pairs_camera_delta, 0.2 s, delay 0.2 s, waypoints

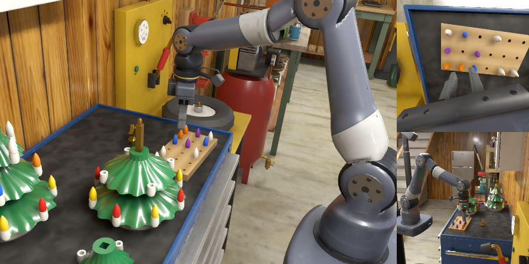R -46 -29 1037, -12 88 45, 2 46 -89, 27. Base. Camera 529, 9 -88 -46

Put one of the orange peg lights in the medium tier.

position x=+0 y=+7 z=+8 rotation rx=+0.4 ry=+1.1 rz=-1.1 grip=-3 | base forward=+0 left=+0 turn_left=+0.0
